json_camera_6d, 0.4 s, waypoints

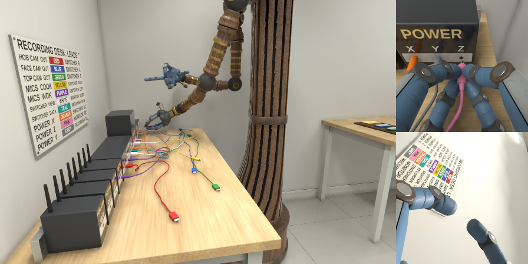R -208 -356 1489, -27 18 -95, -15 -98 -14, 26, tips 0 -23 163, 146 0 158, 0 23 163, -145 0 159. L -368 -44 1725, -89 46 -2, -42 -77 48, 8, tips 0 15 179, 14 0 180, 0 -13 180, -14 1 179. Base. Camera 436, -3 -97 -25
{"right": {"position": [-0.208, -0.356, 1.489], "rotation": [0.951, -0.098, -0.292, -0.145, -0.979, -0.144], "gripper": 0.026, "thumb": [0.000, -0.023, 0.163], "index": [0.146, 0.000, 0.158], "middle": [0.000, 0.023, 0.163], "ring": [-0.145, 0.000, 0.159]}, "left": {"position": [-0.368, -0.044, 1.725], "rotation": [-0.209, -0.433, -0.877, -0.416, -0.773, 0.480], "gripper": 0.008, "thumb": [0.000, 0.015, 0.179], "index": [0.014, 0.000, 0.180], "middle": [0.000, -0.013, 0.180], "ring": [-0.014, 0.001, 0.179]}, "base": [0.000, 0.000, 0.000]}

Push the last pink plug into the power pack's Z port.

{"right": {"position": [-0.208, -0.356, 1.488], "rotation": [0.952, -0.098, -0.291, -0.145, -0.979, -0.144], "gripper": 0.026, "thumb": [0.000, -0.023, 0.163], "index": [0.145, 0.000, 0.158], "middle": [-0.001, 0.022, 0.162], "ring": [-0.145, 0.000, 0.158]}, "left": {"position": [-0.369, -0.042, 1.725], "rotation": [-0.212, -0.425, -0.880, -0.418, -0.775, 0.474], "gripper": 0.000, "thumb": [0.000, 0.004, 0.173], "index": [-0.003, 0.000, 0.170], "middle": [0.000, 0.004, 0.170], "ring": [0.001, 0.000, 0.170]}, "base": [0.000, 0.000, 0.000]}
